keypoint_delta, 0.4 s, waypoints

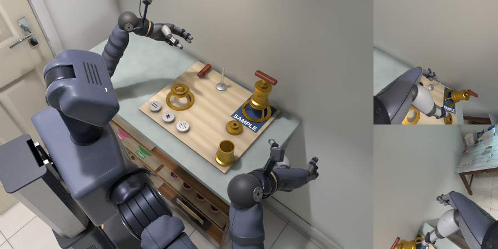R 271 678 401, 27 36 89, 91 22 -36, 96, tips 15 -12 123, 21 106 124, 4 106 125, -13 107 122, -28 104 102. L -12 753 935, 81 36 -47, -35 -35 -87, 84, tips 15 4 124, 23 -93 126, 6 -97 125, -10 -40 66, -21 -39 60. Base. Camera 1030, 0 81 59, 100 0 0

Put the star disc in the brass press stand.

R500500500 L489499441496557526464547513t500493500i501504500m500505500r500500500l500500500 B500500500
